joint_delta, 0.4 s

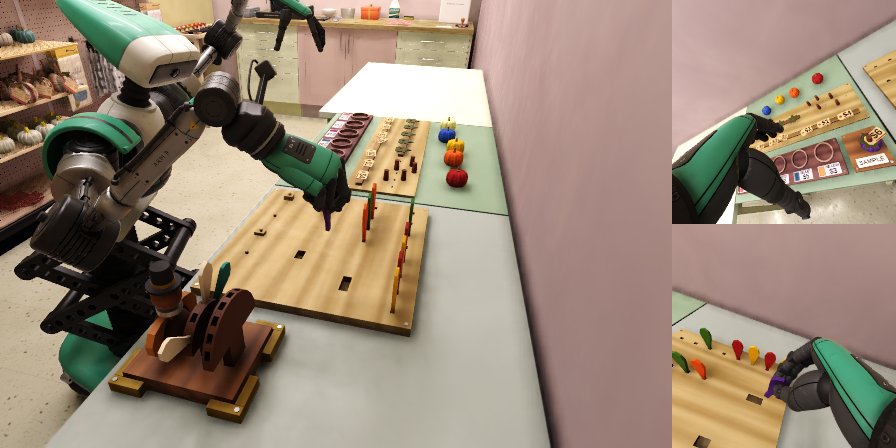R joints 100 73 -36 80 82 -88 28, 598 -467 190, 15 36 -92, 95 -30 4, 1, tips 15 40 124, 23 57 125, 7 55 126, -10 43 56, -22 42 50. L joints 155 47 -82 91 95 -103 45, 519 196 312, 0 0 -100, -100 0 0, 96, tips 15 12 123, 21 -106 124, 4 -106 125, -13 -107 122, -28 -104 102. Torso joints 87. Base. Camera 602 -1051 502, 2 86 -52, 100 -1 2

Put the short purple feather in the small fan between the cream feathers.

R546535548372534422373499t502518493i499492497m499491496r500500500l500500500 B500500500
